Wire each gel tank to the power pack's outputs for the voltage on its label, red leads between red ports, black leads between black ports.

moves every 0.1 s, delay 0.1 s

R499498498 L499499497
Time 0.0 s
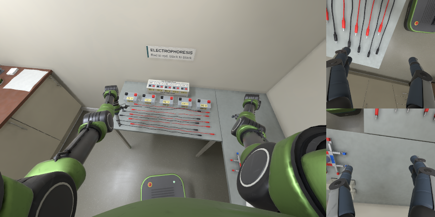C557 R645712349500600500491500600126t500425646i512574647m488574647e595627301 L416712368500600500509500400126t500575645i512426647m488426647e430622307

hold
hold
L500498498
hold
hold
hold
hold
L499499497
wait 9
R498499498t500501500i500499500m500499500 L498499496t500499500i500501500m500501500
R496501495501500500500t500509500i500491500m500491500 L488505490501500499500t500491500i500509500m500509500
R494503491502500501500t500512500i500488500m500488500 L476511482502501499500t500488500i500512500m500512500
R491505485504500501500t500511500i500489500m500489500 L463518471504501499500t500489500i500511500m500511500
R489505481505500501500t500510499i500490499m500490499 L455521462505501499500t500489500i500511500m500511500
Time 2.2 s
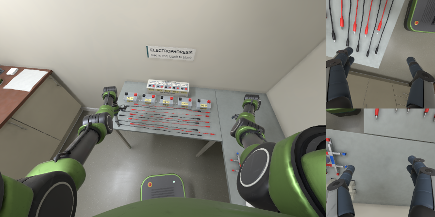C557 R644713348500600501491499600116t500432646i512566647m488566647e594629299 L413713366500600500509500400117t500568646i512434647m488434647e428624305

R487505477506501501500t500511500i500489500m500489500 L451522455506501499500t500489500i500511500m500511500
R486504476506501501500t500511500i500489500m500489500 L451519452507501499500t500489500i500511500m500511500
R485504476506501501500t500512500i500488500m500488500 L453515448508501500500t500489500i500511500m500511500
R484504476506500501500t500511498i500489497m500489497 L456511446508501501500t500489498i500511497m500511497
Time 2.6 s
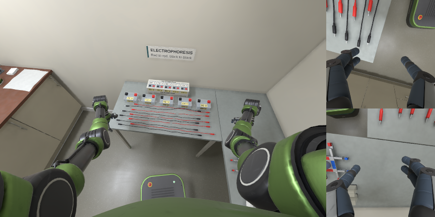C557 R641715342498600507492493599091t500445646i512553647m488553647e588639289 L398721353502600507508507401091t500555646i512446647m488446647e424637290

R483502475506500501500t500511494i500489493m500489493 L459506442508500501500t500489494i500511494m500511494
R483501473507500500500t500512488i500488487m500488487 L462501440507500501500t500488489i500512488m500512488
R482499473507500500500t500512485i500488486m500488486 L465496438507500501500t500487485i500513486m500513486
R482499472507500500500t500511489i500489490m500489490 L468492437506499502500t500488488i500511489m500511489
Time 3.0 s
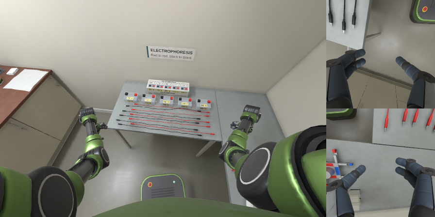C557 R635716334497599514492486599062t500459641i512539641m488539641e581647277 L383723335502599516507516402063t500541641i512461641m488461641e424647270

R482498472507499500500t500511494i500489495m500489495 L471489436506499502500t500489493i500511494m500511494
R482498472507499500500t500511498i500490499m500490499 L473487436505499502500t500490498i500510498m500510498
R482497473506500500500i500496500m500496500 L474485437505499502500t500494500i500504500m500504500
R482497474506500500500t500503499i500498499m500498499 L476484439505498502500t500497499i500502499m500502499
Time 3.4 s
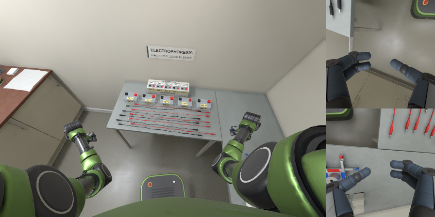C557 R629715326498597523491477597035t500473630i512525631m488525631e572653266 L373720314500597524508524403036t500527629i512474631m488474631e429653254

R484497477505500500500t500503500i500497500m500497500 L480485447504498502500t500497500i500503500m500503500
R488498481504500500500t500502499i500498499m500498499 L485488457503499502500t500498500i500501500m500501500
R493498489t500504498i500496499m500496499 L492493474t500496498i500503499m500503499
R497499495t500501500i500499500m500499500 Lt500499500i500500501m500500501
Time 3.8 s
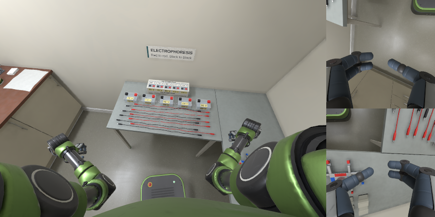C557 R624715318498596529491471595027t500478629i512522630m488522630e564655257 L365715296498596529509529405028t500523629i512478630m488478630e434655245

Rt500502500i500498500m500498500 Lt500497499i500502500m500502500
Rt500501502i500498501m500498501 Lt500498502i500503501m500503501
R500500499t500501500i500499500m500499500 L500499499t500499500i500502499m500502499
Rt500500501i500499500m500499500 Lt500496499i500504499m500504499
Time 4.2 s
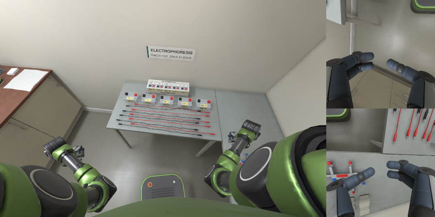C557 R623714317498596529491471595023t500480629i512520630m488520630e563656255 L365715293497596529508530405024t500520629i512479631m488479631e435656244

Ri500499500m500499500 Lt500500501i500501500m500501500
Lt500500501
R500500498 L499499498
R500500498 Lt500501500
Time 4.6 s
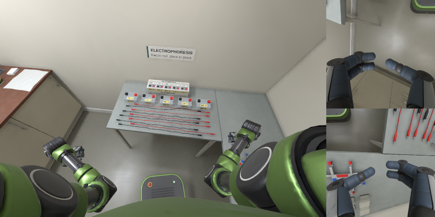C557 R623714317498596529491471595021t500480630i512519630m488519630e563656255 L365714293497596529508530405020t500519630i512482630m488482630e435656244

hold
L500500498
hold
hold
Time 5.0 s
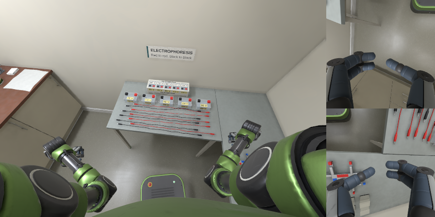C557 R623715317498596529491471595021t500480630i512518630m488518630e563656255 L364714293497596529508529405021t500520630i512481630m488481630e435655244

B503501498
B512503492
B524505483
R500500502500500500500 B537507474
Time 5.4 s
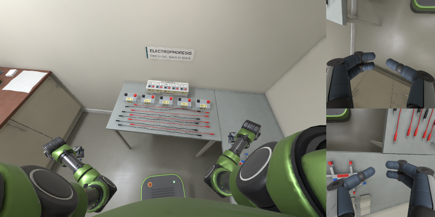C557 R623714318498596530491470595021t500480630i512518630m488518630e562656257 L364714294497595530508530405021t500520630i512481630m488481630e435656244

B547509468
R499501505 L499502506 B554511464
B556511462
B555510463
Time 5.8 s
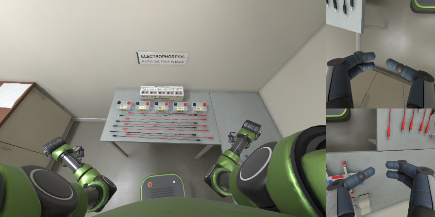C557 R623714317498596529491471595021t500480630i512518630m488518630e564656254 L364715293497596529508530405021t500520630i512481630m488481630e436655240

B550509466
B541508471
B530506478
B517503487
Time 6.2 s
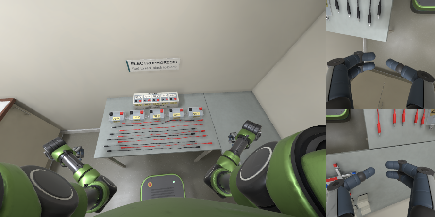C557 R623714315498596529491471595021t500480630i512518630m488518630e563655252 L365715291497596529508529405021t500520630i512481630m488481630e436655239

B508501496
B511502500
B523503501
B537505500
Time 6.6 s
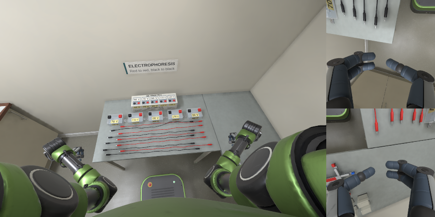C557 R623714317497595530491470595021t500480630i512518630m488518630e562656256 L364714293497595530508530405021t500520630i512481630m488481630e435656244

B546506500
B552508500
B553507500
B548506500
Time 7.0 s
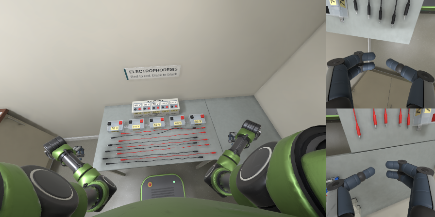C557 R623715317498596529491471595021t500480630i512518630m488518630e564655252 L364715293497596529508529405021t500520630i512481630m488481630e435655241

B538505500
B525504500
B512502500
hold
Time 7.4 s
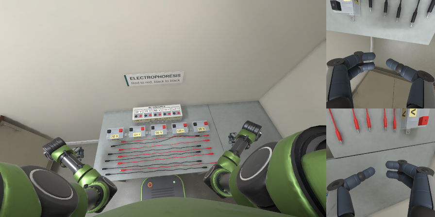C557 R623714315498596529491471595021t500480630i512518630m488518630e563656251 L365715291497596529508529405021t500520630i512481630m488481630e436655240

hold
hold
hold
hold
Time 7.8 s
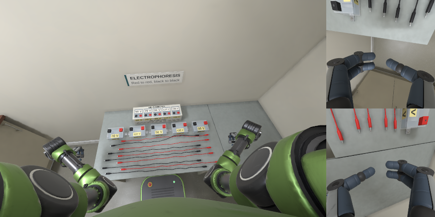C557 R623714317498595530491470595021t500480630i512518630m488518630e562656256 L364714293497595530508530405021t500520630i512481630m488481630e435656245

hold
hold
hold
hold
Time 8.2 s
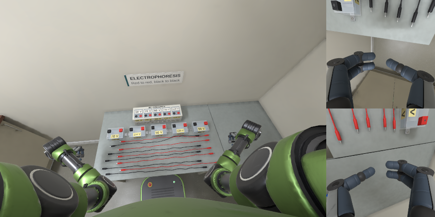C557 R623714316498596529491471595021t500480630i512518630m488518630e563656254 L364715292497596529508529405021t500520630i512481630m488481630e435655243

hold
hold
hold
R489505501499500500500 L507505503499500500500
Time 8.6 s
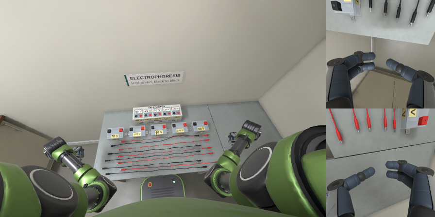C557 R623714317498596529491471595021t500480630i512518630m488518630e563656255 L364714293497596529508530405021t500520630i512481630m488481630e435656244

R476511502498500500500 L516511506498500500500
R461518503497500500500 L526518510497500500500
R452522505496500500500 L531522513496500499500
R446526506495500500500 L535525514496500499500
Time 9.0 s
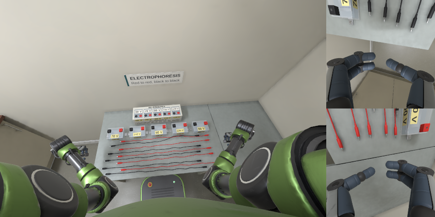C557 R615718318498596527491473596021t500480630i512518630m488518630e560656253 L370718295497596527508527404021t500520630i512481630m488481630e437656243

R444527506495500500500 L537526515495500499500
R443527506495500500500 L537526515495500499500
R443526505496500500500 L537526516495500499500
R443526505496500500500 L537526515496500499500
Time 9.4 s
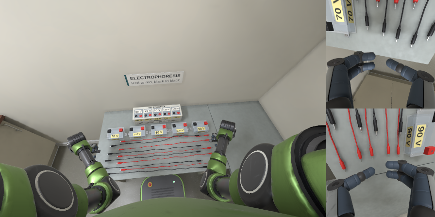C557 R596728320499598521491479597021t500480630i512518630m488518630e557656250 L382727300498598521509521403021t500520630i512481630m488481630e439656243

R445526504496500500500 L537526515496500499500
R452528505494500500500 L532529513495500499500
R461531504493500500500 L526531511493500499500
R476531504492500500500 L516532507492500499500
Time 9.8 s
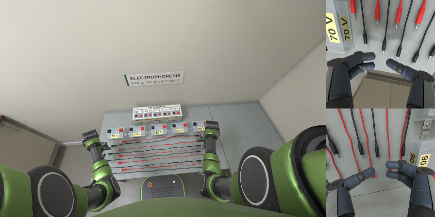C557 R578737322500599515491485599021t500480630i512518630m488518630e556656250 L394737305499599515509515402021t500520630i512481630m488481630e440656245

R488528501492500500500 L508528503492500499500
R497518500 L503518500494500499500
hold
hold
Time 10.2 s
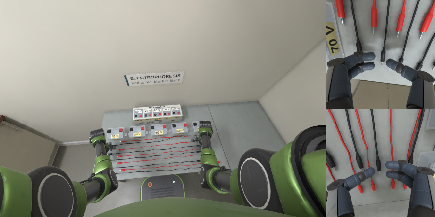C557 R573746322500600506491494599021t500480630i512518630m488518630e557656257 L397746306500600506509506401021t500520630i512481630m488481630e436655251

hold
hold
hold
L500500500
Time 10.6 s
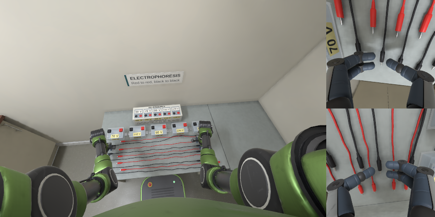C557 R573746322500600506491494599021t500480630i512518630m488518630e557656258 L397746306500600506509506401021t500520630i512481630m488481630e436655253

hold
hold
hold
hold
hold
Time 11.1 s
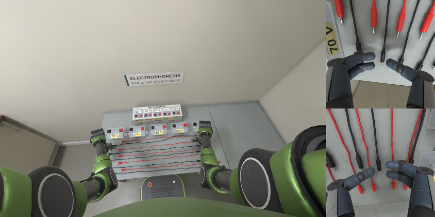C557 R573746322500600506491494599021t500480630i512518630m488518630e557656258 L397746306500600506509506401021t500520630i512481630m488481630e436654252

R500500500
L500500500
R500500501
hold
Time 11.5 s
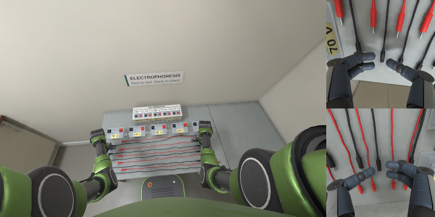C557 R573746322500600506491494599021t500480630i512518630m488518630e557656258 L397746306500600506509506401021t500520630i512481630m488481630e436654252

hold
hold
Rt500504500i500497500m500497500 Lt500496500i500504500m500504500
Rt500502499i500499500m500499500 Lt500498499i500501500m500501500
Rt500503500i500497500m500497500 Lt500497500i500503500m500503500
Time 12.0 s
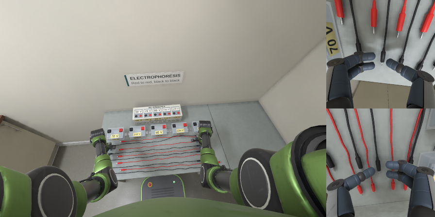C557 R573746323500600506491494599020t500480630i512518630m488518630e557656258 L397746306500600506509506401020t500519630i512482631m488482631e436654253

Rt500502499i500499500m500499500 Lt500498499
R501501499t500501500i500498500m500498500 L500501499t500496499i500503499m500503499
R501507498498500500500t500502499 L501508498499500500500t500499500i500501500m500501500
R501514496497500500500t500500501i500500501m500500501 L501516497498500500500
R501518497497500500500i500499500m500499500 L501521497
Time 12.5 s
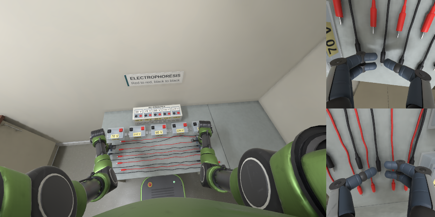C557 R573747322500600505491495599014t500484629i512515630m488515630e557656259 L397748306500600505509505401012t500515629i512485630m488485630e435654253

R501518498497500500500 L500520499498500500500
R500514501 L500517499
R500511502 L501514500498500500500
R500510502t500500499 L501510499t500501501
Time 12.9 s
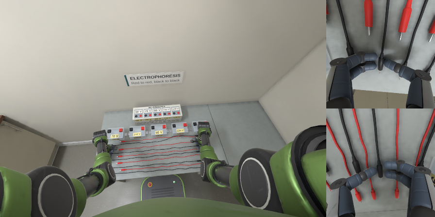C557 R573753322500600502491498600014t500483630i512515631m488515631e558655264 L397754306500600503509503400013t500515628i512485630m488485630e433653257

R500510501
Rt500504501i500496500m500496500 Lt500499503i500504501m500504501
R499508502t500502502 Lt500498503
Ri500496501m500496501
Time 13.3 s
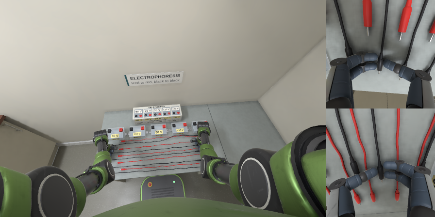C557 R573755324500600502491498600009t500487627i512513630m488513630e558654268 L397755307500600502509502400010t500513627i512486630m488486630e432653261

Rt500497503i500500501m500500501 Lt500504503i500501501m500499501
Rt500500501i500499500m500499500 Lt500502502m500501500
Rt500502500i500498499m500498499 Lt500500501i500502499m500502499
R500506499 L501507499t500498500
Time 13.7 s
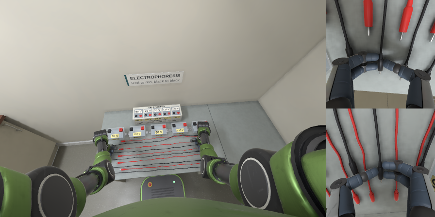C557 R573755324500600502491498600007t500487626i512512629m488512629e558654268 L397755307500600502509502400007t500513626i512488630m488488630e432653261

R500502499 L501502499
R500497499 L501497499
R500492499 L501492499
R500487499 L501487499
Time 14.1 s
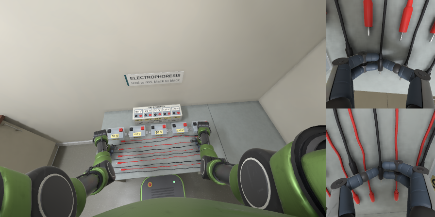C557 R574754323500600502491498600007t500487627i512512630m488512630e559654266 L397754306500600502509502400007t500512627i512488630m488488630e432653259

R500485498 L501485498i500503499m500503499
R500486497t500503499 L501486497t500498499
R500491498t500501500i500499500 L500490498t500499500i500502500m500502500
hold
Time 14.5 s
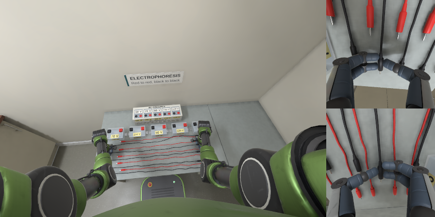C557 R573750322500600502491498600007t500487628i512511630m488512630e558655263 L397750306500600502509502400007t500513627i512489630m488488630e434654256

R500499500i500498500m500498500
Ri500498499 L500500500t500498499m500502499
hold
hold
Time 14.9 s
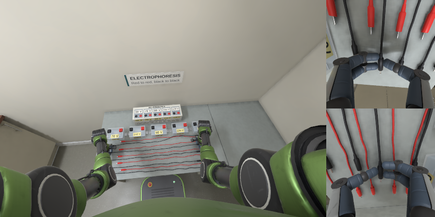C557 R573749323500600502491498600007t500487628i512511630m488511630e558655263 L397749306500600502509502400007t500513628i512489630m488488630e434654255

R500492498503500501500 L500492498504500500500
R499484499507500502500 L501485499508499500500
R493478504511503505500 L505480503511496497500
R485477510512507509500 L509481509513493493500
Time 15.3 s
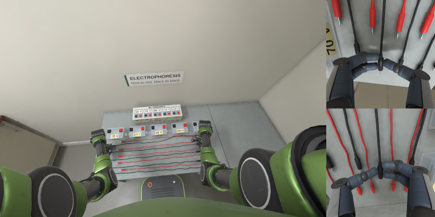C557 R573746322499600506491494599007t500487628i512511630m488511630e558655259 L397746306500600507510507401007t500513628i512489630m488488630e436654252

R478479516513510514500 L512483515514491488500
R474480520512511517500 L514486519514490486500
R472481522512511518500 L514486521514490485500
R472481522512511518500 L515487520514489485500
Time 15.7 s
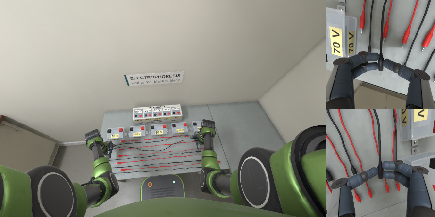C557 R566739329485596522505479598007t500487628i512511630m488511630e556656254 L402741312511597523522520405007t500513628i512489630m488489630e437655248

R472482521512511518500 L515487519514489484500
R472482521512512518500t500503499m500498499 L515487518514489484500
R472482523512512518500i500498499 L516486518514489484500
R472483524512512518500t500504498i500497499m500497498 L516486518514489485500
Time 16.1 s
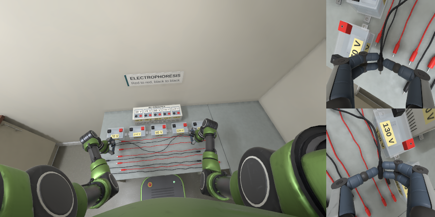C557 R555733337470588537523469592007t500487628i512511630m488511630e556656251 L407736319524588540538530412007t500513628i512489630m488489630e437655247

R471484526512511518500 L516486519514489485500
R471484526512511519500 L516486520514489484500
R471484526512511519500m500497499 L516486520515489484500
R471484526512511519500 L516486519515489484500
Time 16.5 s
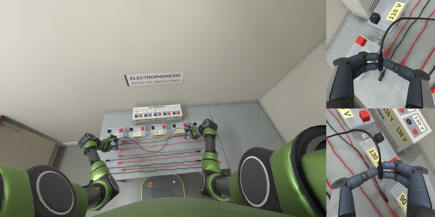C557 R545727346459574553542463583006t500487628i512511630m488511630e556656250 L413731326532575557555534424007t500513628i512489630m488489630e438656245

R471484525512511518500 L516486518515489485500
R470483525512511518500 L516486518514489485500
R470483526512512518500 L517486519514489484500
R470483527512512519500 L517485519514489484500
